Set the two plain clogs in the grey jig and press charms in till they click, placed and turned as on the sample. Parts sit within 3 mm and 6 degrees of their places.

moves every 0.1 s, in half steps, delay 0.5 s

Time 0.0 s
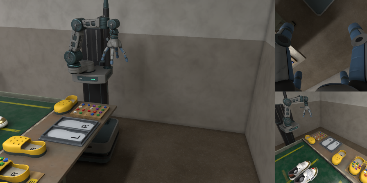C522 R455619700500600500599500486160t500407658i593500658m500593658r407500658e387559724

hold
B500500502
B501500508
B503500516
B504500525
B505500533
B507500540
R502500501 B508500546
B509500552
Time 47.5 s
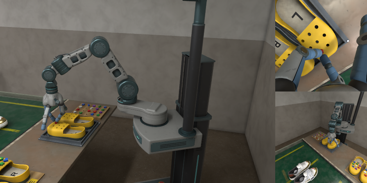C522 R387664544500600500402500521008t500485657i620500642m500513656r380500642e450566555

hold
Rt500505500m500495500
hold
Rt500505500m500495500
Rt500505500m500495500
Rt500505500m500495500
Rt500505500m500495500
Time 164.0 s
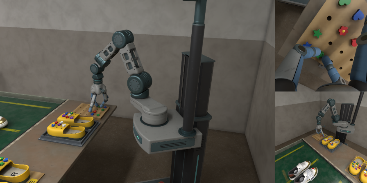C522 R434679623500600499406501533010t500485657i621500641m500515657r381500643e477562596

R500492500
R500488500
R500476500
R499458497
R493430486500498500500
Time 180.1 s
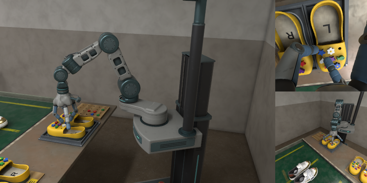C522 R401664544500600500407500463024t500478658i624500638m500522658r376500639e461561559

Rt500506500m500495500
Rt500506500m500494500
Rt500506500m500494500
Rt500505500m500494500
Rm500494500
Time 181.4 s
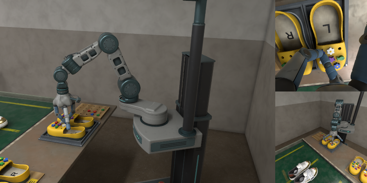C522 R401665544500600500407500463000t500493658i623500639m500508658r376500638e460561559

Ri493500505r506500505
Ri493500505r505500504
R501516498i493500504r506500504
R501498498i494500503r502500502
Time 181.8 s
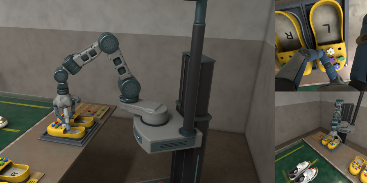C522 R401665544500600500407500463000t500494657i616500645m500508657r383500644e460561559

R508484522500498500500t500506496i498500501m500489494r499500500
R519474560500494500500t500498498i508500495m500498497r492500494
R531478599500490500500t500488500i516500489m500509500
R535492623500486500500t500486500i519500486m500513500r488500490
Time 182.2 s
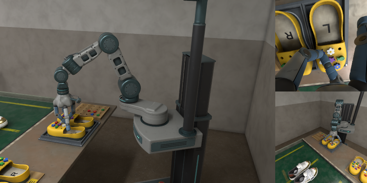C522 R401665544500600500407500463000t500494657i609500650m500508657r389500649e460561559

R539500635500484500500
R543502640500482500500r492500493
R541502639500482500500
R542502637501484498500e530504560
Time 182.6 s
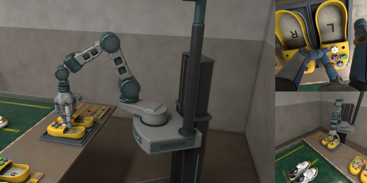C522 R403662549500600500408500461000t500493657i605500652m500508657r390500649e464560562

R538520622501486498500e515510557
R529554595501488498500
R517570559502492501500
R505564525
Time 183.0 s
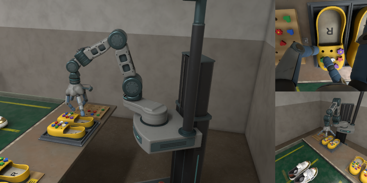C522 R412661581500600499414499449022t500480657i624500639m500520657r378500640e475558577

R501542506
R499520497
hold
hold
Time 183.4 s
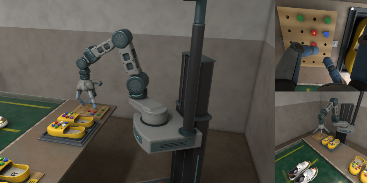C522 R419666603501600499419500441023t500479657i624500638m500521657r376500638e476560586

hold
R500508500
R500514500
R500516500
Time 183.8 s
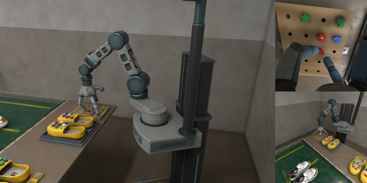C522 R420676606500600500420500440023t500479657i624500638m500521657r376500638e471563589

R500514500
R500508500
hold
Rt500504500m500496500
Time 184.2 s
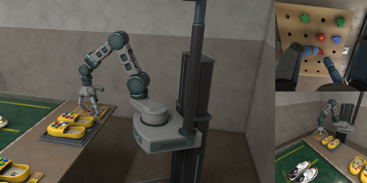C522 R420677606500600500420500440023t500479657i624500638m500521657r376500638e471563589

hold
Rm500496500
Rt500504500m500496500
Rt500504500m500496500
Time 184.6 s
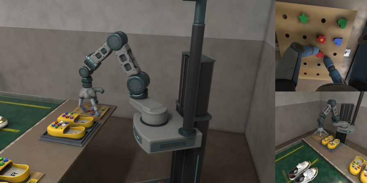C522 R420679606500600500420500440022t500479657i624500638m500521657r376500638e469564590

Rt500501500m500498499
Rt500500499i498500502r502500501
R500502500i497500502r502500502
R500500500i497500503r503500503
Ri497500502m500498499r505500504
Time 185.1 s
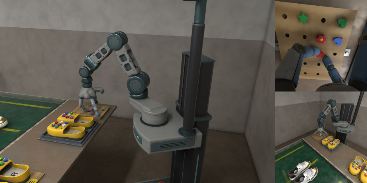C522 R420679606500600500420500440015t500484657i624500638m500518658r376500638e469564590

Ri496500503r503500503
hold
Rr502500501
Ri499500501r500500499
R502498501r500500499
R502500501r501500501
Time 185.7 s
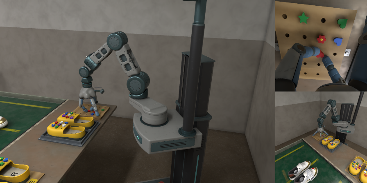C522 R420679606500600500420500440015t500483657i621500641m500517657r379500641e470564590

R502502501r501500501
hold
hold
R500498500t500501500
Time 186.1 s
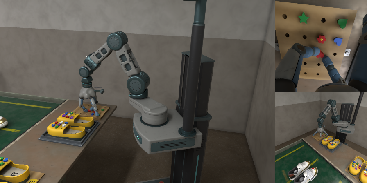C522 R420679606500600500420500440015t500483657i618500643m500517657r382500643e469564590

hold
hold
hold
R499500497
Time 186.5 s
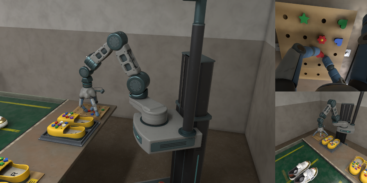C522 R420679606500600500420500440015t500483657i617500644m500517657r383500644e470564590

R499498497
R498494499
R500492500t500502499
R500492500
R500490500
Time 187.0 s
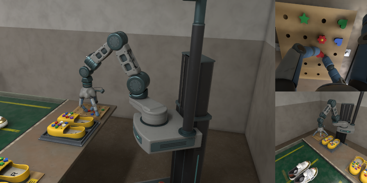C522 R420679606500600500420500440015t500483657i617500644m500517657r383500644e470564590

R500474500
R499454497
R495428482
R487414458
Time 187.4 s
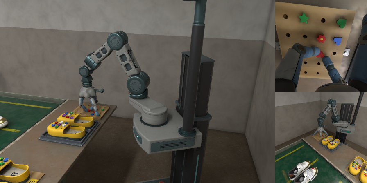C522 R420678606500600500420500440015t500483657i617500644m500517657r383500644e471563589

R477440418
R465476385499502497500
R460496367499502497500
R459500364500502500500
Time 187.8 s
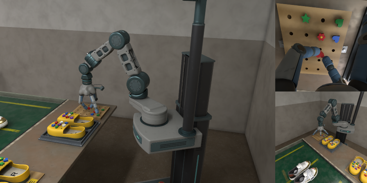C522 R420672606500600500420500440015t500483657i617500644m500517657r383500644e474562588

R461500365500502500500
R460500367498502499500
R460500367497502501500
R462502368499502502500e455512445
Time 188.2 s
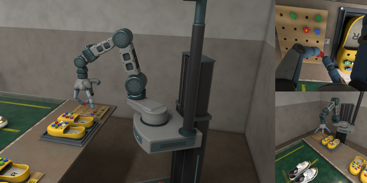C522 R414660586500600500419500441015t500483657i617500644m500517657r383500644e475558577

R463502373500502500500
R467506388
R478518427
R492528468
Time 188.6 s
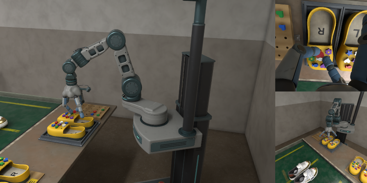C522 R406660558501600500418501443015t500483657i617500644m500517657r383500644e466559564

R498520496
hold
hold
hold
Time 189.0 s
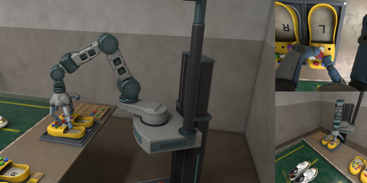C522 R399661535501600501417501444015t500483657i617500644m500517657r383500644e459562555

R502500501
R502502501500496500500
R502504501
hold
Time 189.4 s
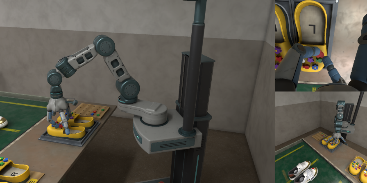C522 R398664531501600500417501444015t500483657i617500644m500517657r383500644e456563552

R500504500
R500506500
R500506500
R500506500t500501500m500499500
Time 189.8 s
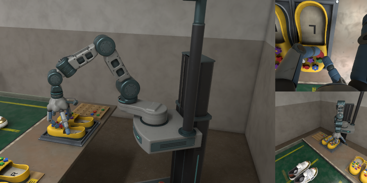C522 R398665531501600500418501443015t500483657i617500644m500517657r383500644e456563552

hold
Rt500499500m500501500
R502496501t500498500m500501500
R502492501t500499500m500500499
